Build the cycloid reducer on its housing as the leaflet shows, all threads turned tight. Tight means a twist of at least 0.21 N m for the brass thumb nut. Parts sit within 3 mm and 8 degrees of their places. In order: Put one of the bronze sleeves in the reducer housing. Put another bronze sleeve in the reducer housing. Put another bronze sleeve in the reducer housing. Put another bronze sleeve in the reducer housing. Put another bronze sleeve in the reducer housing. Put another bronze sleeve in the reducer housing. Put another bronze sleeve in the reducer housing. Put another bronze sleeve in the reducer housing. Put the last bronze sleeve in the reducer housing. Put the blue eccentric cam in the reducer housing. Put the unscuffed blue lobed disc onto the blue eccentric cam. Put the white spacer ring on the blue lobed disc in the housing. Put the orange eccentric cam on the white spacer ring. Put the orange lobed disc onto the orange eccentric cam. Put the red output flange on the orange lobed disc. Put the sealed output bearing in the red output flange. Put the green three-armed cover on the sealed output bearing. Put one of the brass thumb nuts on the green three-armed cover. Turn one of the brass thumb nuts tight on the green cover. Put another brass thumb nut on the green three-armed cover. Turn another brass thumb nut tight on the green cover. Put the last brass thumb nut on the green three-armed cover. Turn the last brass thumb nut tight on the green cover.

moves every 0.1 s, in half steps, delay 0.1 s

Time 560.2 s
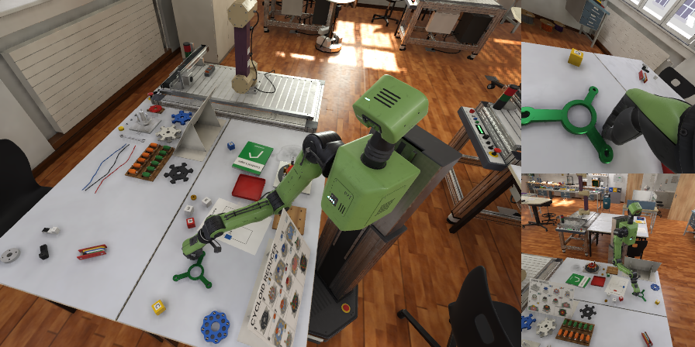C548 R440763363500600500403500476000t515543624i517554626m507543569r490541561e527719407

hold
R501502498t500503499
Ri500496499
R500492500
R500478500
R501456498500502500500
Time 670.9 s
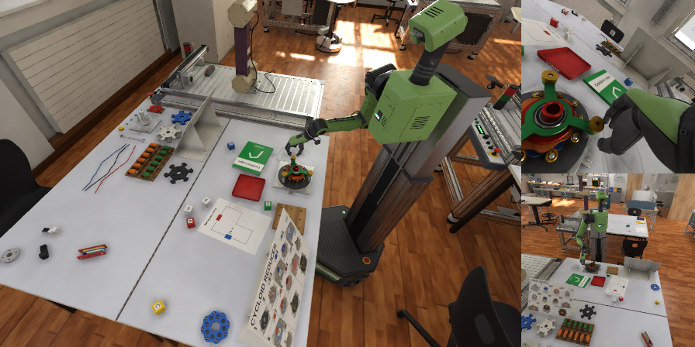C548 R553744507500600500401500516025t515525624i523565624m506566624r490540566e647699533

R462498441500482500500i501505502
R497496455499484502500t513514500
R528498476499488502500t511522499
R559502508500496500500t505515498
R576500538499504502500t500502500
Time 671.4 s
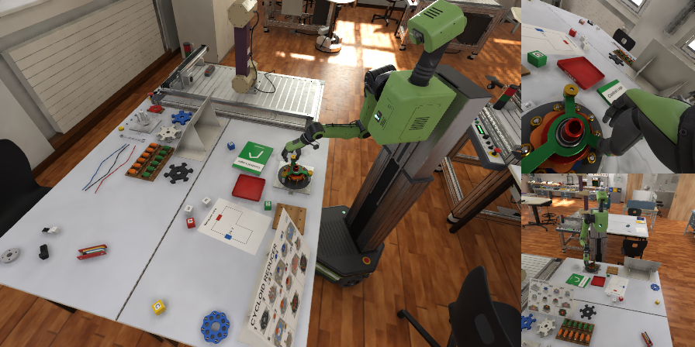C548 R551744497501600500400501504028t517526624i524569626m506569625r490540566e644705520

R560498554499510502500t498497501
R538504559499514497500t497495501
R506506549501516496500i497489498m499483497
R476504532501516496500i495480497m500487497
R446502498i496479497m500498500
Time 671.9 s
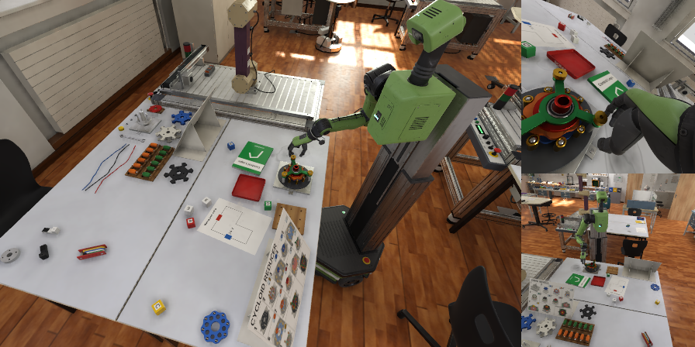C548 R558744508499600500401499513033t515525625i525578627m506568625r490540566e652696535

R427500466500500500500m500502501
R442500464500494500500i500500501
R472498481i501505501
Rt511513500
R489498498t513517499i501503500
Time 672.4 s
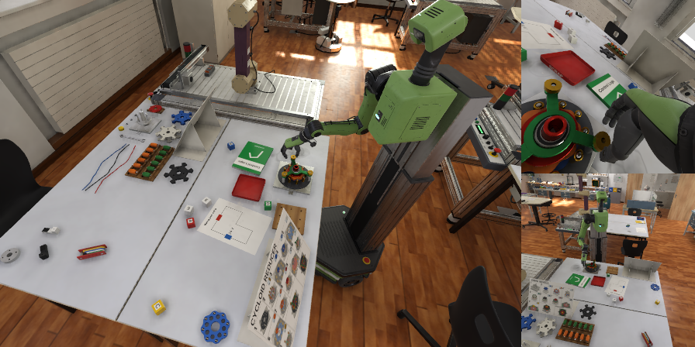C548 R549744504501600500401501514041t505512624i523567625m506569626r490540566e642703526

R488498497t515520499
R483498479499494502500t516523498
R480498458499486502500t516526497
R496498459499486502500t515530496
R530500479500490500500t505525495
